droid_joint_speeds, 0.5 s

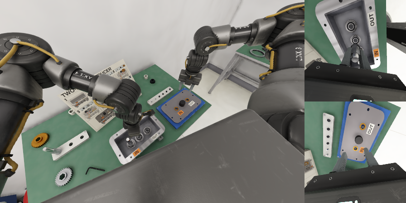R joints 111 56 -120 121 -74 4 15, 431 -380 187, 0 0 -100, -68 -73 0, 52. L joints 99 -11 -107 122 -69 -3 118, 312 -21 144, 0 0 -100, -97 22 0, 24. Torso joints 800. Base. Camera 117 -28 665, 53 -22 -82, -38 -92 0

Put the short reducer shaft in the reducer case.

[0.00, 0.00, 0.00, 0.00, 0.00, 0.00, 0.00, 0.53, -0.28, -0.03, -0.23, -0.19, 0.06, -0.25, -0.17, 1.00, 0.000, 0.000, 0.000, 0.000]
